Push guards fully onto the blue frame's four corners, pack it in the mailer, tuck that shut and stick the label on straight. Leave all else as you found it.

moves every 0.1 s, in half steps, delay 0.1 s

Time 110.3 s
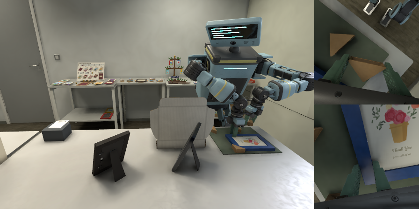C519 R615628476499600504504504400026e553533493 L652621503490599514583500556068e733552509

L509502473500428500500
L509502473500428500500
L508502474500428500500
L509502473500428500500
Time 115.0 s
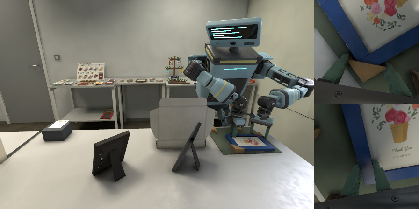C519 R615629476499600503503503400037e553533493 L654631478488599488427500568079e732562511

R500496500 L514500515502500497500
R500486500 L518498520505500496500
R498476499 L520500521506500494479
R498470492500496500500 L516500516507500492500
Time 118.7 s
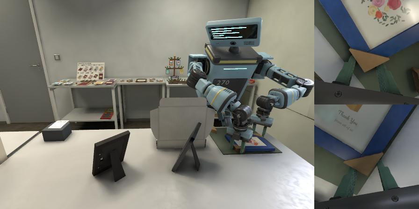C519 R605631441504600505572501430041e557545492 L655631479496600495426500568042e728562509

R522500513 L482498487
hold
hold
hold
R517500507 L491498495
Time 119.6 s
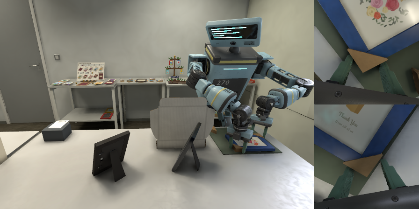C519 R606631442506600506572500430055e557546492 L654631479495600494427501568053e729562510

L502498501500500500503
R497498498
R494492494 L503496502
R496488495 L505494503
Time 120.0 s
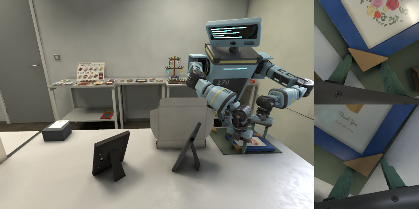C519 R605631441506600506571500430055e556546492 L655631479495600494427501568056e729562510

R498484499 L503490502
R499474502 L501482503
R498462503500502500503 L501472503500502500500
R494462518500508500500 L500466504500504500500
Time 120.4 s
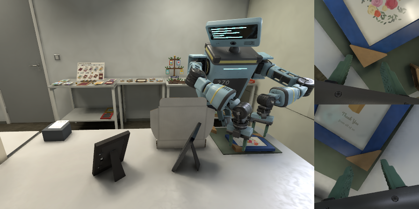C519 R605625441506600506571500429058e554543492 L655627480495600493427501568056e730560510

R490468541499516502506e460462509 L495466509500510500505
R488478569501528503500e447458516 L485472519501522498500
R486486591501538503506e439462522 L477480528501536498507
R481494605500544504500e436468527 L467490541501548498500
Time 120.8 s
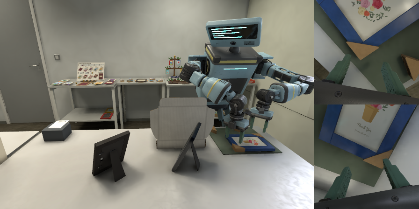C519 R603620455506600504556500417070e543534496 L653621484494600495439501579068e730557509

R480494611500546504506e439472529 L461494547500558496507
R481498616502546504500e446478529 L459498550500562496500
R481498616502546504506e454482527 L459498550500562496506
R480496613502548504500e463484525 L460498549500562496500
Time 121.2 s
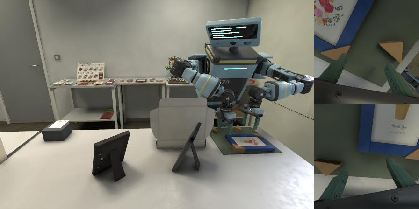C519 R599619479505600502525500403082e532529502 L644620494496600497479502598081e723555506

R482496610502546504500e466492522 L463500548500558496503
R487496587502536504500 L470498536499546497500
R490498561502526504500 L480500526498532499500
R495498529 L490498513498516499500
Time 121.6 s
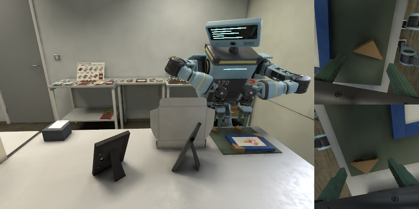C519 R595618498503600501497501400082e526528506 L637620502497600498515503599084e716555504

R498500511502504501503
hold
hold
hold
hold
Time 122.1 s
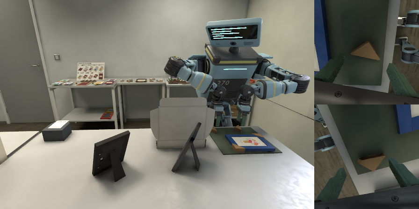C519 R595618499503600502495502400085e525528506 L637620503498600497517503598084e715554504

R495526493498498503500 L499526497504498498500e492506502
R492550486497498505500e510534490 L499548495506496497500
R495558488498498503500e506556494 L498554496
R498552496499498502495 L499546497501500498494
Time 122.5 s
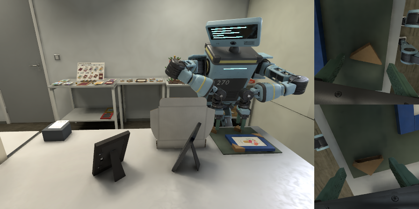C519 R594627497500600501496501400085e527535504 L637628502499600501515499599084e713558504

R498534499 L498528499
R500518500 L500514500
hold
L500500500
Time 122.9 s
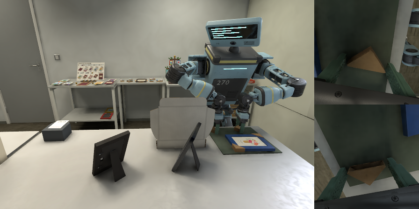C519 R594632497500600500497500400080e528539504 L637632502500600500516500599078e713560505

R500500500500500500483 L500498500500500500485
hold
L500500500
hold
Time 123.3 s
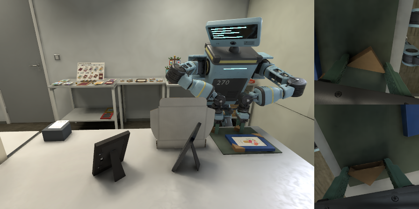C519 R594632497500600500497500400068e528539504 L637632502500600501516500599068e713560505

hold
L500500500500500500495
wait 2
R500494500 L500488500
R500488500 L501476498
R500480500 L502462497500496500500
R500472500 L502458492500490500500
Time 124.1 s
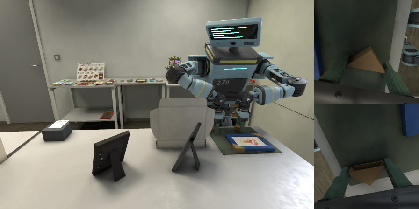C519 R594630497500600500497500400068e527537504 L637628502500600500515500599067e713558504

R501470498500504500500 L507464476500476500500
R503472495500508500500 L515478462501460498500
R504476489500514500500 L519490447500442500500e513494501
R506482485500520500500 L522500439500432500500e512498503
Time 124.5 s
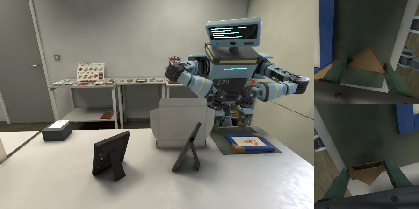C519 R595624497500600500493500400068e526534505 L639622496500600501493499600067e716555504

R510490478500530500500 L523502432500426500500e510504503
R513496473499538502500 L523502432500426500500e508506502
R514502469499544502500 L523504432500426500500e503506502
R515504467500546500500 L523502432500428500500e499504502
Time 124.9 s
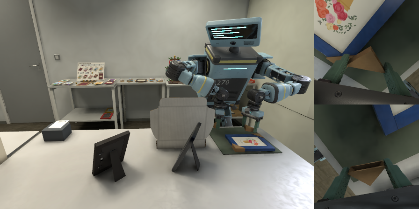C519 R597622492500600500469500405068e529535503 L644622481500600501441499581067e718556505

R515504467500546500500 L523502432498428499500e496504500
R514506469500546500500 L523504432498426499500e492504498
R513510473500540500500 L523502432500426500500e488502497
R510514478500530500500 L523500432500426500500
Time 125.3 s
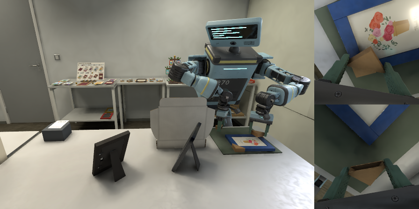C519 R600623485500600500438500421068e532536501 L649623467500600501407500538067e716557504

R505524487500518500500 L523502432498426499500
R501528494500510500500 L523504432498428499500
R501528498 L523502432500428500500
R501526498 L525502433500428500500
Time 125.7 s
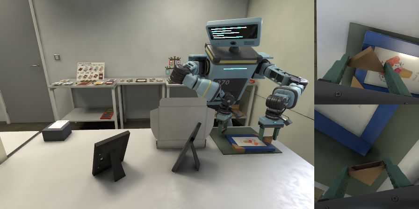C519 R601628482500600500429500430068e534540500 L654623452500600501402500483067e710558504

R500520500e507506495 L525504433498428499500e457492494
R499514502 L522506439498434499500e450492494
R500508500 L515516453498452499500e450500499
R500506500 L510530471498470499500e456510504
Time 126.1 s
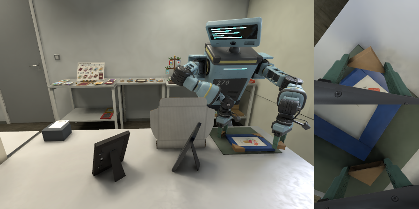C519 R601632482500600500429500429068e535541500 L659624439499600501423500437067e699557503

L504538486498486499500e466516506
L500538496e477514508
L501526498e488510505
L501514498e493504505
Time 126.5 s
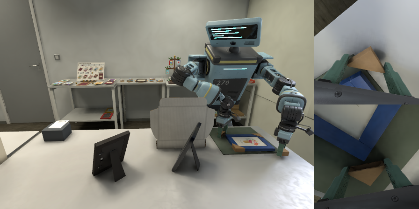C519 R601632482500600500429500430068e535541500 L660632437500600501429500429068e693560504

Le498504503
hold
hold
hold
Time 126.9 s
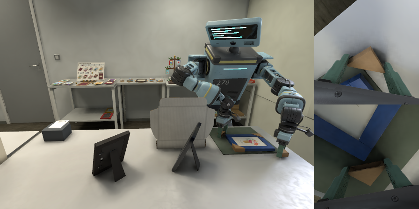C519 R601632482500600500429500430068e535541500 L660632437500600501429501429068e693560504

R501506498 L499508502
R502506497 L498508503
R506504494500498500500 L496508507
R507504492498496499500 L496506511
R508502491 L495506513
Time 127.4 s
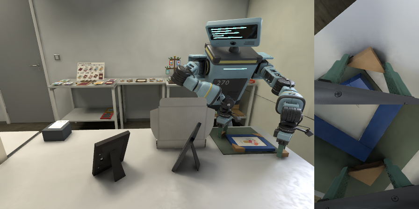C519 R602632481500600500430500429068e536541499 L659632437500600500429500430068e695560504

R509502489500498500500 L496506514
R509502489 L495506516
R509502492 L494506515
R509502492 L495506513502500501500
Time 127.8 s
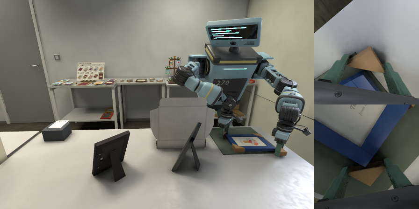C519 R603632479500600500431500428068e538541498 L658632440500600500429500429068e699561504

R509502492 L493506512
R508502491 L491506511
R508502491 L490506513
R509502492 L490506513
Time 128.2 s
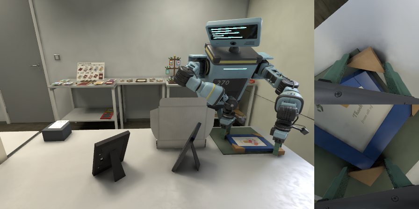C519 R605632478500600500431500428068e540542497 L657632441500600500429500429068e700561504

R509502492 L491506511
R507502492 L491504511
R506502494 L490504513
R505502496 L490504510
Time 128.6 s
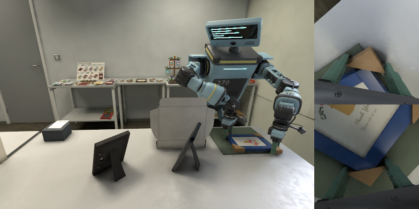C519 R607632476500600500431500428069e541542497 L655632443500600500429500429068e701562504

R502502497 L490504510
L491504508
L493504508
L493504508
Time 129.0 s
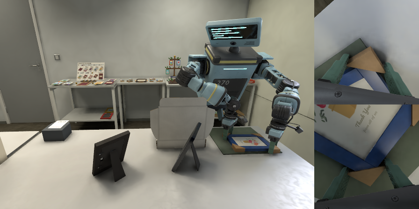C519 R607632476500600500431500428069e542542497 L654632445500600500430500429069e701562504

hold
hold
hold
R500500500 L500500500500500500500
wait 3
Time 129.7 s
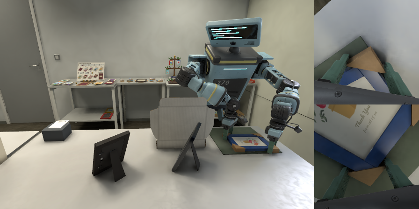C519 R607632476500600500431500428069e542542497 L654632445500600500429500429069e702562504

R500500500500500500510 L500500500500500500510
R500500500500500500509 L500500500500500500509
hold
hold
R496500502 L502502497
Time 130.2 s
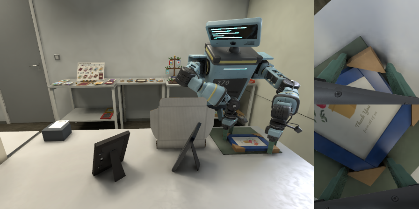C519 R607632476500600500431500428078e542542497 L654632445500600500429500429078e702562504

R491502508498500499500 L509504492502500501500
R485502514498500496500 L515502486504500505500
R480500518496500495500 L518500481506500506500
R480498518494500494479 L518500481506500506479
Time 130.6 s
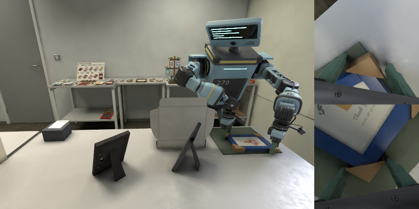C519 R604632479502600498431500428078e537542499 L656632442497600503429500429078e700562504

R485498514492500493500 L515498486506500506500
R492498509494500494463 L509498492506500506464
L501500498
R502500497 L496500502
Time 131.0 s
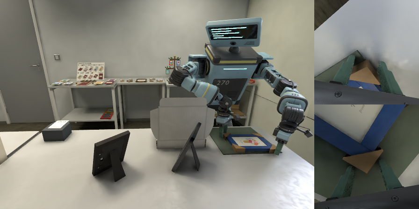C519 R602631481506600494431499428040e532542501 L658632440493600507429500429040e697562504

R509500492 L490500510
R510500490 L490500513
hold
hold
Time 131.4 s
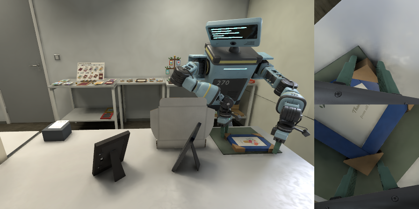C519 R604631479506600494431500428040e534542500 L657632442494600507429500429040e699562504

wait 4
L497500501
hold
hold
hold
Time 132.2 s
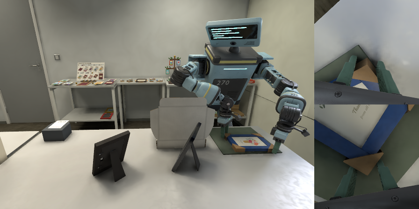C519 R604631479506600494431500428040e534542500 L656632442494600507429500429040e698562504

R504500498
R507500495 L495500504
R510502494 L491500508
R511502493 L488502509
R512500491 L488502509
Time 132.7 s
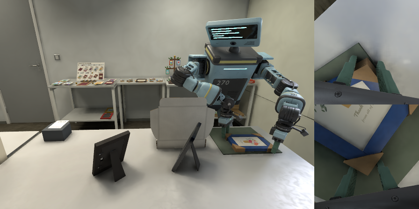C519 R605632478505600494431499428040e536543499 L655632443494600507430500429040e699562504

R515498490 L482500511
R516498488 L480500511
R519498488 L477500512
R520498486 L474500513
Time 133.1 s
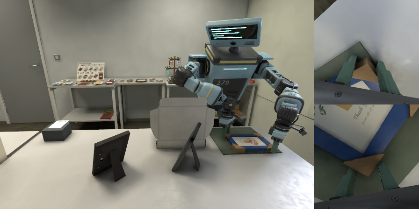C519 R605632478503600495430499429042e537543499 L655632444496600506430501429041e699562504

R521498487 L474500513
L471500513
hold
hold
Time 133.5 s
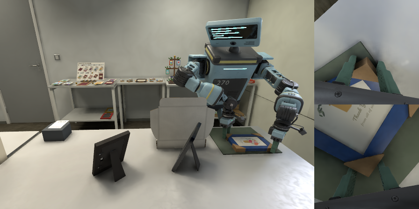C519 R606632477502600496430499429042e538543498 L656632444497600505429502429041e700562504

R510498494496496491500 L480502507
R503498499496496491514 L489502503502500508514
R502498501 L493502500
L497502501502498504500
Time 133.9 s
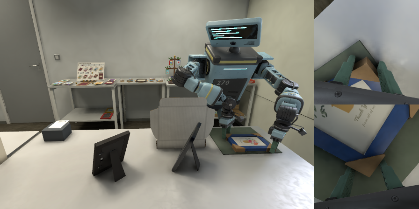C519 R606632477505600494430500428056e536543499 L654632444494600506429500430056e700563504

hold
L500498500
R496496502 L504496498
R493492505 L506492494
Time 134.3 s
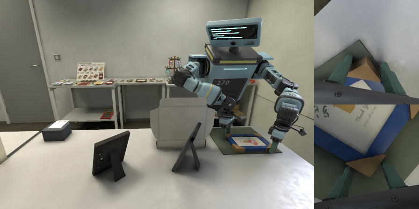C519 R606631478506600494431500428056e535543500 L655632444494600507429500429055e700563504

R494488503 L505488496
R497482501 L503484499
R498468499 L502472501
R499456497500504500497 L501460503500504500497
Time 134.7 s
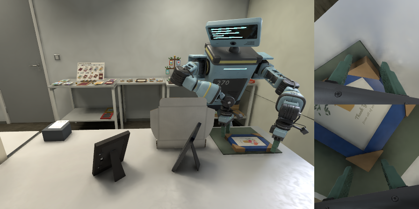C519 R605627478506600494431500428056e533541500 L656628444493600507429500429055e701561504

R500456488502516501500 L500460512498516499500
R502464476503528502495 L498470524498528499494
R505478464506546501500e514486492 L495480536496544500500
R508486451506558501495e520492489 L493486544494558499495
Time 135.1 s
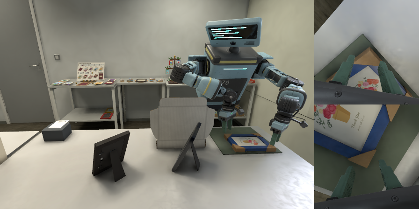C519 R605619473505600495417501444048e534537500 L655621448495600505416499445048e708559504

R509490445506566501500e530498485 L492490553493568500500
R508492447507566500497e527502486 L490492552495566501500e539494504
R507492456505554499500 L492494542496554500500
R506494469503538499500 L495494529497538501500
